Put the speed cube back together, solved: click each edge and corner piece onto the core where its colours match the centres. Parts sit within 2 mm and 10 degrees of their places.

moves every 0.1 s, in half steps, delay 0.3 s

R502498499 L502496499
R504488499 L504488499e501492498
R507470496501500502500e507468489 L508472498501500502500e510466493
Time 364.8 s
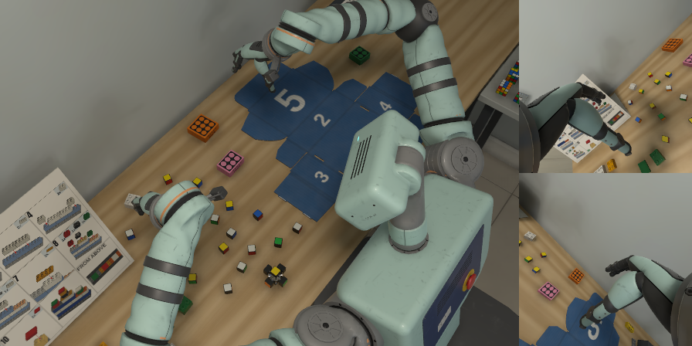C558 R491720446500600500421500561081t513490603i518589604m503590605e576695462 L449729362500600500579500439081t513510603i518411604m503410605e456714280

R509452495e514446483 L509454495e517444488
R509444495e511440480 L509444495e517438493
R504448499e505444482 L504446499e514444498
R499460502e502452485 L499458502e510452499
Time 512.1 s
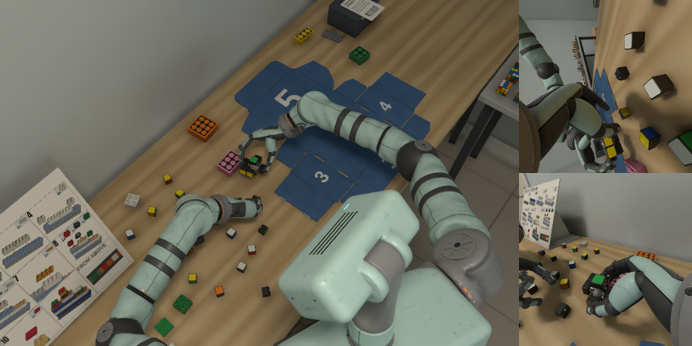C558 R490786433471569433409501541050t512507604i520569605m505569605e581746408 L487787406505572570400501506017t512481604i513440605m506464561e429759314

Rt504542488i500478496m501479494 L488490482466458489500
Rt503536492i500481497m501482496 L486492483466458487500
Rt503531494i499484498m500485497 L486492483466458484500
Rt502528495i499486498m500486497 L486492483468458482500
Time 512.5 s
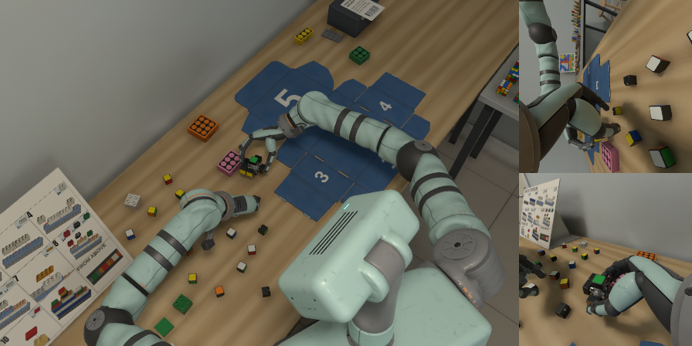C558 R490786433471569433409501541050t512507604i519569605m504569605e581746408 L484785402488588547404501474017t512481604i512440605m506464562e426751317

Rt502526496m500487497 L485496484471458480500
Rt503537491i498481496m500482495 L483498483474458477500
Rt506550482i497474494m499475492 L482498481475460476500
Rt507554477i497471492m499473490 L483498483478462476500
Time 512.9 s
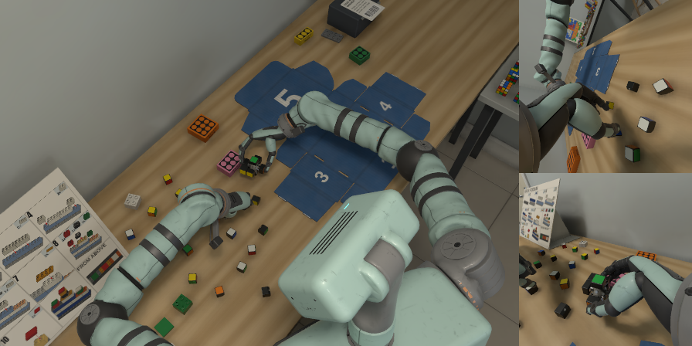C558 R490786433471569433409501541051t512506604i520569605m505569606e581746408 L480785398489598519417501444017t512481604i512440605m506464562e424746318

Rt507555477m499473490 L487500484483472483500
L491498486490484490500
Rt506553478m498473490 L494498489
Rt506548483i497475494m498476492 L496498493
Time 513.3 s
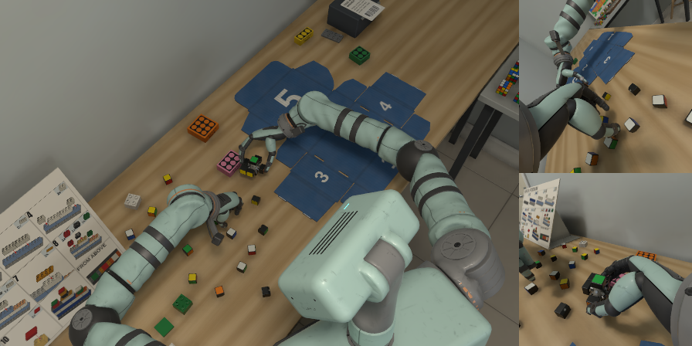C558 R490786433471569433409501541050t512506604i520568605m506569606e581746408 L477785394504600498439501421017t512481604i512440605m506464562e421744315

Rt505542488i498478496m498479494 L498496494500500500500
Rt504534492i499482497m499483495
Rt503530495i499485498m499485497
Rt502528495i498486498m499487497
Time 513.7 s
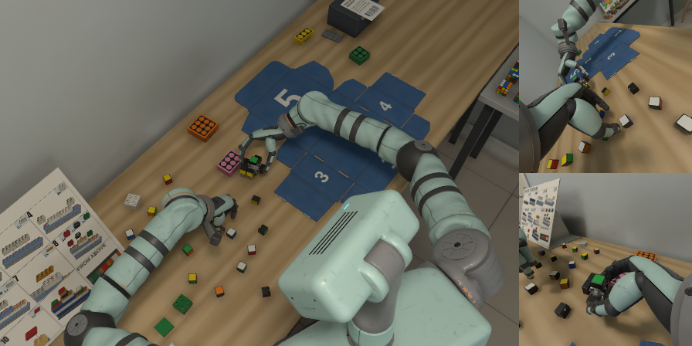C558 R490786433471569433409501541050t512506605i520568605m506569605e581746408 L475785391508599494445500417017t512481604i512440605m506464562e420744313

Rt502531494i498484497m499485496
Rt503540489i498480496m499481494
Rt505552480i498473493m499475491
Rt506554477i498471492m500473490 L500498500
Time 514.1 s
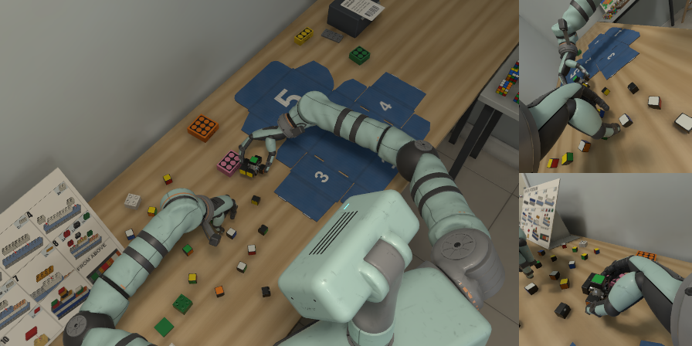C558 R490786433471569433409501541051t513506605i520569605m505569606e581746408 L475785391509599494445500417017t512481604i512440605m506464562e420744312

Rt506555477m500473490
hold
Rt505552479i497472493m499474491
Rt504547484i497475495m499477493
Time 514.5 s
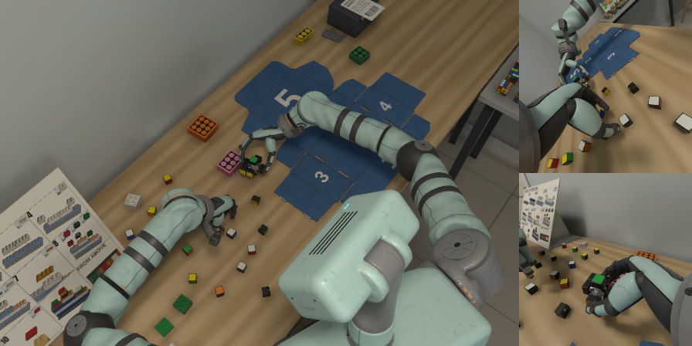C558 R490786433471569433409501541050t513506604i520569605m505569605e581746408 L475785391508599494445500417017t512481604i512440605m506464562e420744312

R503498495t503540489i498479496m499481494 L503498497
R512500483500498500500t502533493i498483497m499485496 L506510495
R520502471501498502500t501528495i499485498m499487497 L508524494
R524508460t501527496i499486498 L509534492
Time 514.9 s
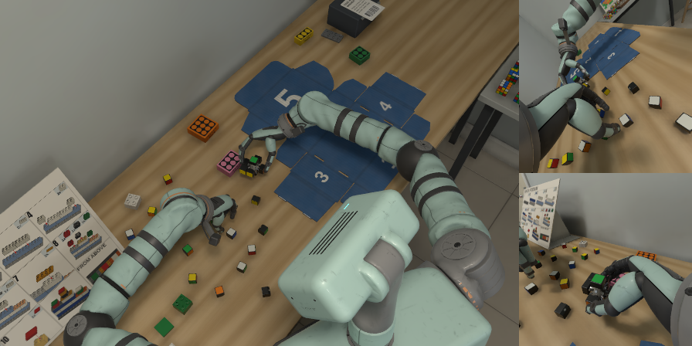C558 R490786433471569433409501541050t513506605i520569605m506569605e581746408 L475785391508599494445500417017t512481604i512440605m506464562e420744312

R521514452503498500500t502531495i499484498m499485497e539508497 L509538492t500497500i500503500
R509518457t503543488i498478496m500480494e520508496 L506532495t500495500i500505500
R496518467t505554479i497472493m499474491e502512496 L502520496
R493512475t506555477i497471492m499473490e495510497 L499508498t500496500i500505500
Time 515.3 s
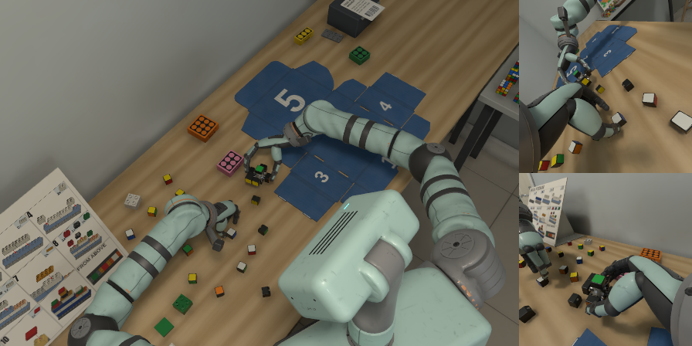C558 R494788427472570434408500540051t513505604i520569605m505569605e588748408 L477792391509599494445500417017t512481604i512440605m506464562e421747312

R494506479 L500502497t500496500i500505500
R495498484506500498500t506555476 L502498499i500505500
R496494485515500493500t506553478i498472492 L502496499t500496500i500505500
R495488484528500487500t504548483i499474494m500476492 L502488499501500502500t501498499i501503499
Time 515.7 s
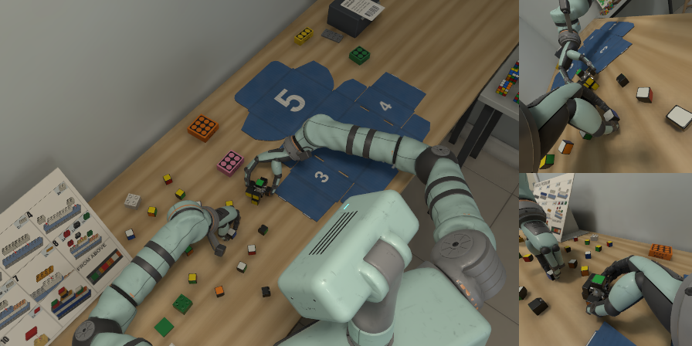C558 R494792420472570434408500539050t513506605i519568605m504568605e592749407 L477796390509599494445500417009t512476604i512445605m506464562e422751311

R492484481542500482500t503542488i499478496m500480494 L504478499505502503500t501493498i501507498m500499499
R490482475549498481500t502535492i500482497m500483496 L507466499512504511500t501489497i502510496m500500497
R490484472552498478500t501530494i499485497m500486496 L510460500516508520500
R492490471552500475500t501527496i499486498m500487497 L515470496522512531500t501489497i502511497m500500497
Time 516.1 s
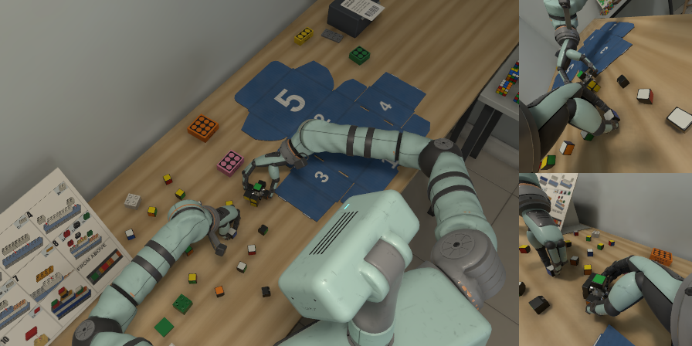C558 R493791417477582447408500539050t513506605i520569605m505569605e593745408 L477795390508600495445500417007t513475605i513447606m506464562e422750311

R491492474549500478500t501526496i499486498m500487497 L516484495527514537500i501510497m500500497
R491494479540500483500t502537491i498481497m500482495 L518492493532514539500
R493496485530500489500t504551482i498474494m499475492 L516494492532514536500m500500497
R496498493516500495500t505554477i497471492m499473490 L511496494521510522500
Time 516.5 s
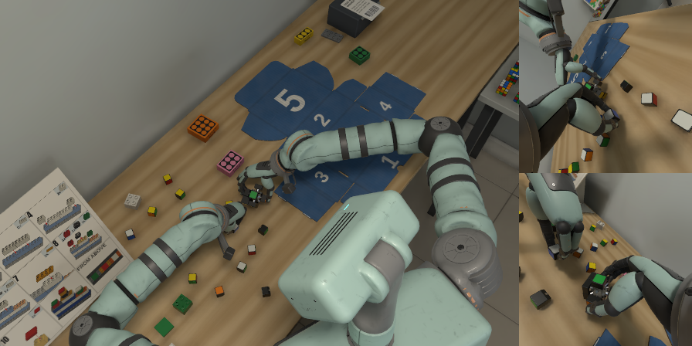C558 R491789413493598482408500539051t513506605i520569605m505569605e589730412 L479789391489599510439501421006t513474604i513448605m506464558e421747313

Rt506555477
Rm499473490 L502498499501500502500m500500498
Rt506554478
Rt505550482i498474494m500475492
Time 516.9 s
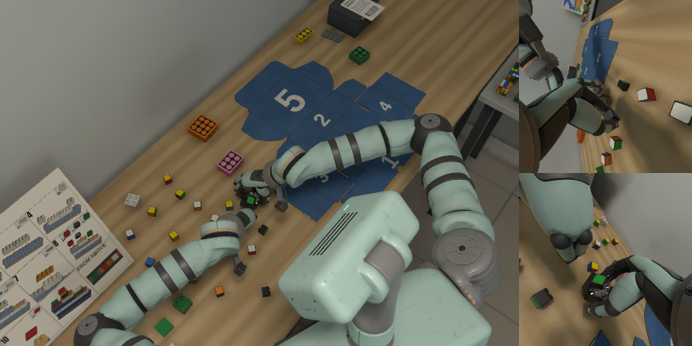C558 R490788411499600500408499539050t512506604i520568605m505569605e584728413 L481788390471591529432502427006t513474604i513448605m506463555e423750313

Rt504544486i499477495m500478493 Lm500499499
Rt503537491i499481497m500482495
Rt503533493i499483497m499484496
R502500499t503528495i499486498m500486497 L503496497508504509500
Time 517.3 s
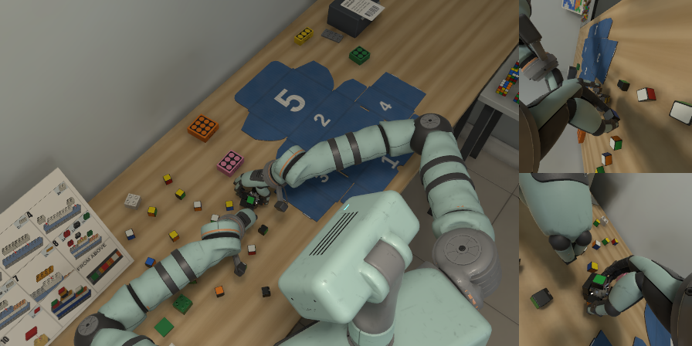C558 R490788411499600500408499539050t512506605i520569605m505569605e584728413 L481788390471591529432501427006t513474604i513448605m506463554e423750313

R502504499t502527496m500487497 L509498495523510525500
R502510499t503535492i498483497m500484495 L514498491535514533500
R502514499500502500500t505548484i497476495m499477493 L515498490539516535500
R503518500t506554478i497472493m499474491 L512498493534514532500
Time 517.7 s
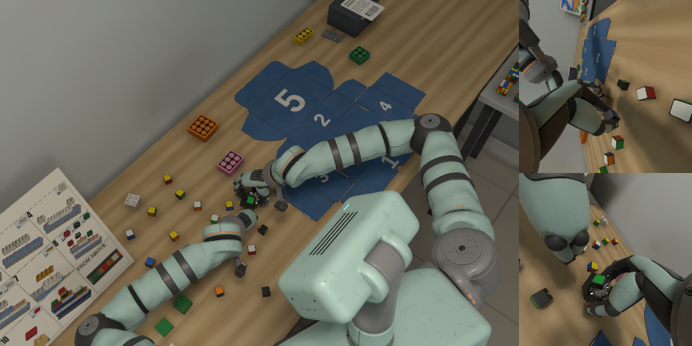C558 R490789411499600500408499539051t513506604i521569605m506569605e584728413 L481788390466588534430501428006t513474604i513448605m506462553e423750313

R503520500t506555477m499473491 L510498497527510524500
R503520500t506554477i498471492m499473490 L507500499517508515500
L503500500508504506500
R502516499t505552480i497472493m498474491
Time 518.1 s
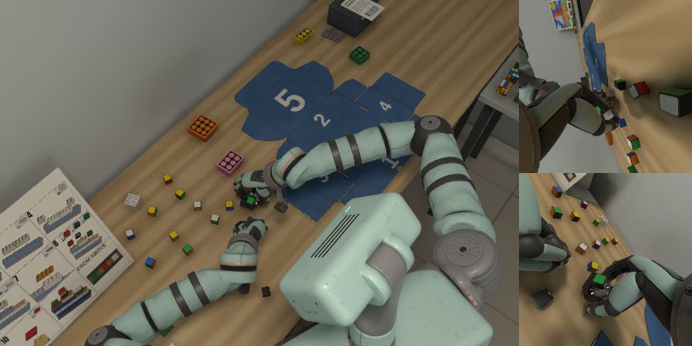C558 R490789411499600501408499539050t513506604i520568605m506568605e583729412 L484787389452565559423501437006t513474604i513448605m506462553e425757310

R502510499t504547484i497475495m498477493 L498498501
R504502502496500501500t504543488i498478496m498479495
R505492506488500504500t503537491i498481497m499482496
R509476514475500510500t503534493i498483497m499484496
